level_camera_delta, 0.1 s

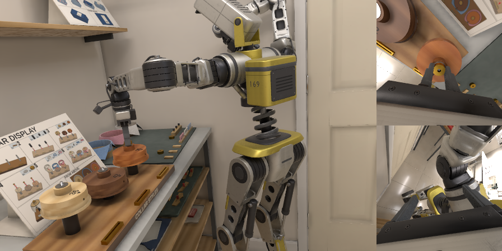R 286 75 1394, 62 64 -45, 24 -70 -67, 110. L -260 309 1033, -1 100 0, -23 0 97, 26. Base. Camera 467, -3 26 97, 99 11 0

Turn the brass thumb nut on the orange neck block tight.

R500500500500500500500 L501500501499555500474 B500500500
